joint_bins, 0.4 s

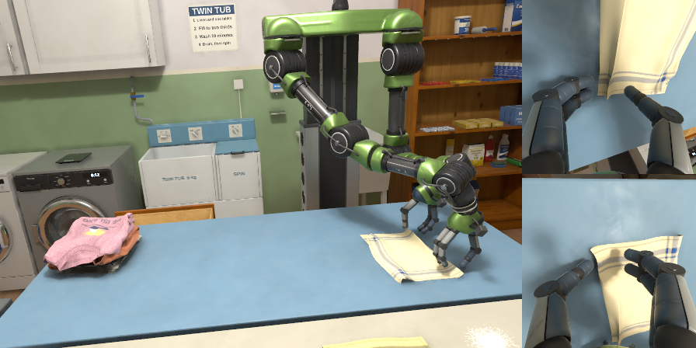R joints -34 46 42 18 -69 117, 637 141 887, 12 -27 -96, -1 -96 27, 43, tips 0 -31 145, 12 29 146, -12 30 146. L joints 10 -7 111 61 -105 96, 416 142 888, 2 -32 -95, 0 -95 32, 43, tips 0 31 145, 12 -30 146, -12 -30 146. Torso joints 668. Base. Camera 1482 -430 1458, -95 7 -31, 9 99 -6

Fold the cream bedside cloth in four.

127 125 155 126 106 138 88 128 128 128 128 128 128 128 128 128 132 133 147 133 114 149 88 128 128 128 128 128 128 128 128 128 128 128 128 128
